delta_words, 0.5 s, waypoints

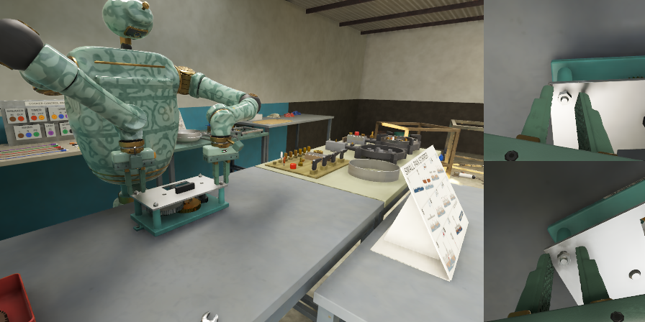R -318 300 760, 0 100 -1, 85 0 53, 25. L -66 301 853, 0 100 0, -86 0 -50, 24. Base. Camera 399, 0 26 96, 100 -1 0

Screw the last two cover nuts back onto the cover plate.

R right 1 away 1 ccw 56 tipleft 1 close 25 L left 1 ccw 56 close 24 B500500500
